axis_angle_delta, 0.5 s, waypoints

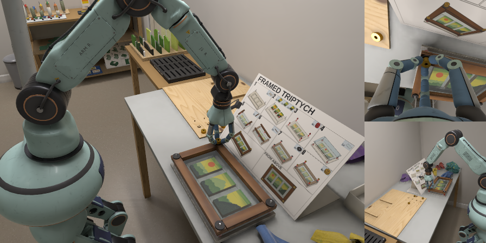R 482 -118 874, 0 0 -100, -28 -96 0, 15, tips 0 -14 146, 14 9 146, -14 7 147. Base. Camera 63 -712 1478, 34 73 -59, 91 -42 -1

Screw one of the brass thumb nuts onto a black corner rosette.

position: 0.2 -0.2 0.0; rotation: 0.00 0.00 -1.00 63.6; gripper: 0.1; thumb: 0.0 1.1 -0.6; index: -1.6 -1.0 -0.9; middle: 1.9 -0.7 -1.0
base: 0.1 0.0 0.0
